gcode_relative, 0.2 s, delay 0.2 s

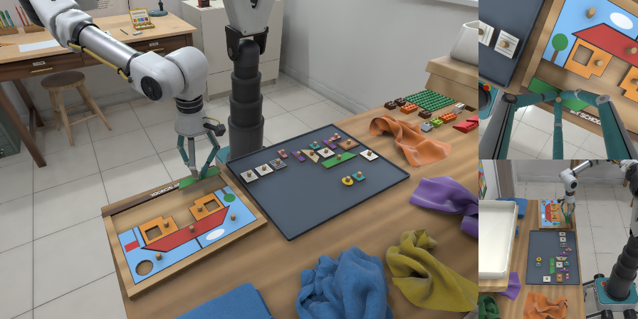R 372 -388 774, 0 0 -100, -6 -100 0, 6, tips 0 -9 198, 8 5 199, -9 5 199. Base. Camera 912 -582 1288, -66 39 -64, 52 86 -1

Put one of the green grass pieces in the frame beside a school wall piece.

G91 G1 X0.0 Y0.0 Z0.0 A0.0 B0.0 C0.0 S4.5
